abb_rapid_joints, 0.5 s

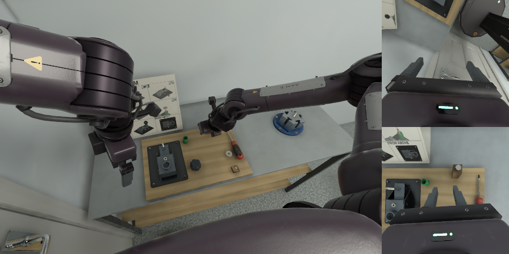R joints 95 52 -124 109 -40 -30 -44, 532 -220 160, 50 2 -87, 4 -100 0, 38. L joints 148 10 -125 123 -60 42 117, 353 100 373, -2 28 -96, -95 -30 -6, 110. Torso joints 847. Base. Head -17 52. Camera 127 -23 750, 58 -17 -79, -29 -96 0
T_ROB_R: MoveAbsJ [94.9,51.6,-123.7,109.1,-40.1,-29.6,-44.2], vmax, fine, tool0;
T_ROB_R: g_MoveTo 37.9;
T_ROB_L: MoveAbsJ [148.1,9.6,-125.2,123.3,-59.9,42.3,117.3], vmax, fine, tool0;
T_ROB_L: g_MoveTo 110.0;
Set_torso [847.0];
Set_base [0.0,0.0,0.0];
Set_head [-16.6,52.3];

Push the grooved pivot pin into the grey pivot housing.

T_ROB_R: MoveAbsJ [78.4,58.2,-126.5,107.2,14.6,-47.7,-81.0], vmax, fine, tool0;
T_ROB_L: MoveAbsJ [147.9,9.6,-125.4,123.2,-59.8,42.1,117.2], vmax, fine, tool0;
Set_torso [848.0];
